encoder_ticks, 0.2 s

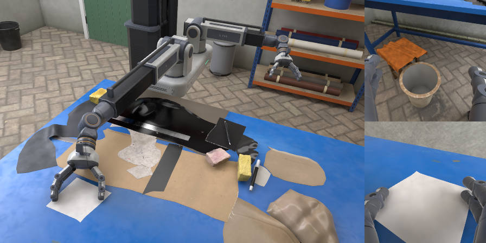R joints 93 89 263 58 -32 22, 119 -1062 15, 41 -86 -30, -89 -45 8, 110, tips 0 -64 146, 12 63 146, -12 63 147. L joints 4 90 84 67 -79 4, 615 -7 7, 26 -88 -39, -96 -27 -1, 126, tips 0 75 145, 12 -74 147, -12 -74 147. Torso joints 356. Camera 546 -1435 690, -25 75 -61, 93 36 6
3102,3056,263,2712,1684,2299,110,0,-64,146,12,63,146,-12,63,147,2098,3068,84,2807,1149,2089,126,0,75,145,12,-74,147,-12,-74,147,356

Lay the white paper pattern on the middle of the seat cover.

3100,3052,265,2709,1694,2303,109,0,-64,146,12,64,147,-12,63,147,2098,3069,84,2807,1149,2090,126,0,75,145,12,-74,147,-12,-74,147,356
